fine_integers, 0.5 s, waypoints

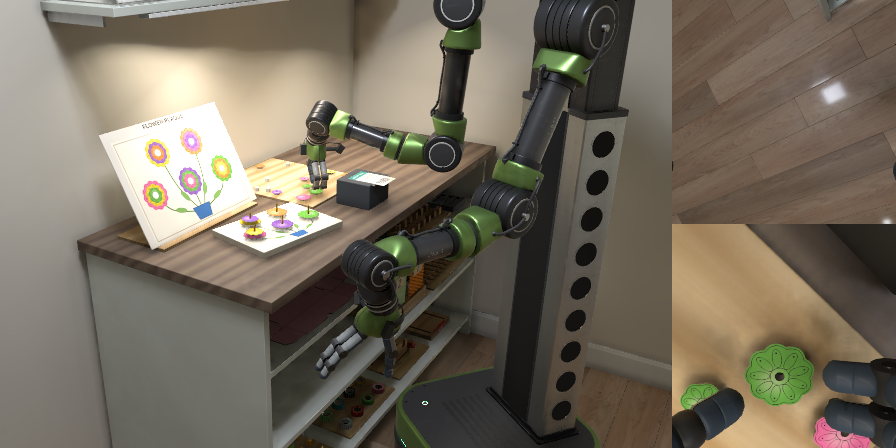R 363 -497 831, 0 0 -100, 8 100 0, 41, tips 0 -30 130, 12 28 131, -12 28 131. L 566 326 765, 32 -11 -94, -95 -7 -31, 126, tips 0 75 145, 12 -74 147, -12 -74 147. Base. Camera 1011 1373 1538, -33 -86 -39, -94 35 1
36254,-49725,83112,1267,31360,-2,4081,0,-2962,12960,1151,2828,13071,-1152,2829,13077,56554,32619,76504,-21521,20354,-4710,12610,0,7518,14543,1152,-7409,14653,-1151,-7409,14653,0,0,0

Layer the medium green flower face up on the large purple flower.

36134,-49967,81441,1272,31359,4,4079,0,-2987,12912,1152,2816,13003,-1151,2819,13009,56544,32606,76513,-21520,20354,-4706,12610,0,7519,14542,1151,-7410,14652,-1151,-7410,14652,-10,-2,-1
